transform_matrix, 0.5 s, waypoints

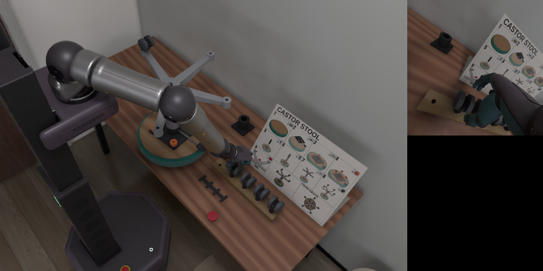R 480 -334 110, 0 0 -100, 99 -15 0, 65, tips 15 6 124, 24 86 125, 7 87 125, -10 40 66, -21 39 60. Base. Camera -189 -859 1307, 43 47 -77, 75 -67 1
matrix: 0.147 0.989 0.001 0.480 0.989 -0.147 0.002 -0.334 0.002 0.001 -1.000 0.110; gripper: 0.065; thumb: 0.015 0.006 0.124; index: 0.024 0.086 0.125; middle: 0.007 0.087 0.125; ring: -0.010 0.040 0.066; little: -0.021 0.039 0.060
base: 0.000 0.000 0.000

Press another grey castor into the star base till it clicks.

matrix: 0.147 0.989 0.001 0.480 0.989 -0.147 0.002 -0.331 0.002 0.001 -1.000 0.096; thumb: 0.015 0.007 0.124; ring: -0.010 0.041 0.066
